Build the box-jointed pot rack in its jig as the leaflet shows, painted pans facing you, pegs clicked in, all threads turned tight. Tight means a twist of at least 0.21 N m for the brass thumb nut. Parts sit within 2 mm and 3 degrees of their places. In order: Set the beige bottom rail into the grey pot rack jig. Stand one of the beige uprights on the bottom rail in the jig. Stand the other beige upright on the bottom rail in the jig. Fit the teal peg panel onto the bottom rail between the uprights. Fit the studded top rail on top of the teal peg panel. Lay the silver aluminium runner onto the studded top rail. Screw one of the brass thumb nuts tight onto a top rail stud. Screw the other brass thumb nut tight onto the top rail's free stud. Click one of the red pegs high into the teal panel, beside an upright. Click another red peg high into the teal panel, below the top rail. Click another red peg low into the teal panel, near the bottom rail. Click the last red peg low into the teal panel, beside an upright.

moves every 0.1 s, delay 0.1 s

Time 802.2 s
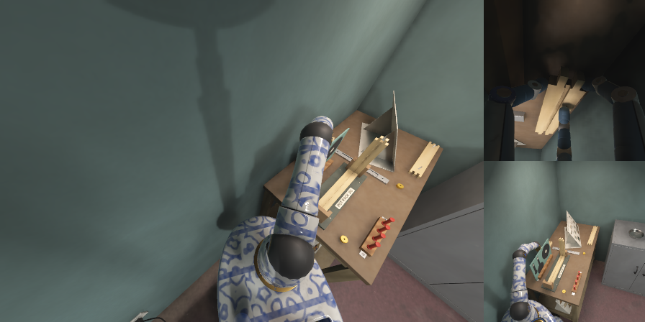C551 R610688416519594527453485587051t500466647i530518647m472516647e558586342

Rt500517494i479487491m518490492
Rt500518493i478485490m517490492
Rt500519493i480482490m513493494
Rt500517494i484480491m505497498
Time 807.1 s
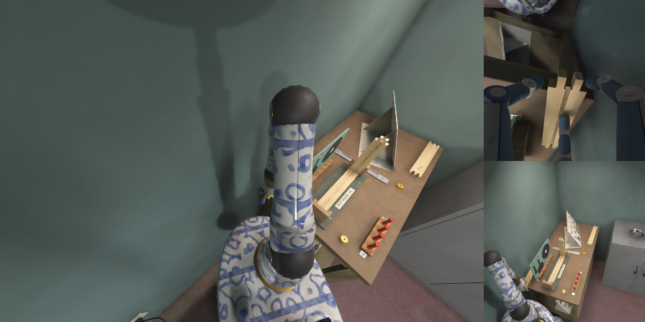C551 R537688347511598517454490588072t500458647i535521646m457525647e526547319

Rm508496500
Rm509495500
Rm507496500
Rm506496499
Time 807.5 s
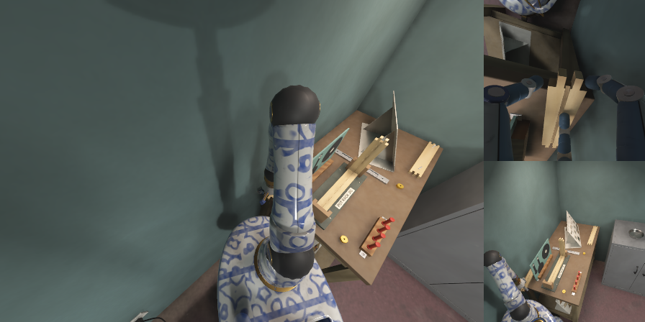C551 R537688347511598517454489588069t500459646i535521646m461523647e526547319

R500499499t500496500i504502500m502499499
R501491500t500490500i509505500m495503500
R502481502499499500500t500486500i513507500m488507500
R507475506498494503500t500483500i515508500m484509500
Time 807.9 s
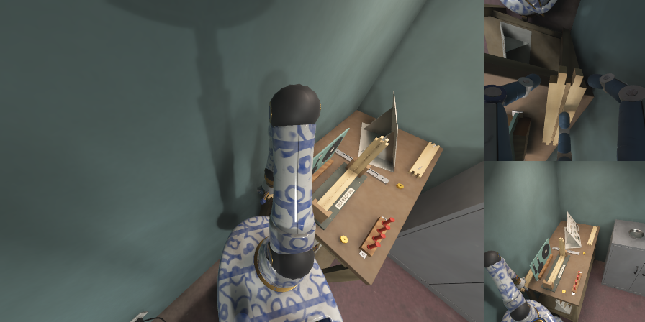C551 R537687347511598517454490588074t500454646i539523646m462522646e525546317

R514477513497488505500t500485500i514508500m485509500
R522486522495484507500e526499499
R524496530495483507500
R520501529496485506500m498501500
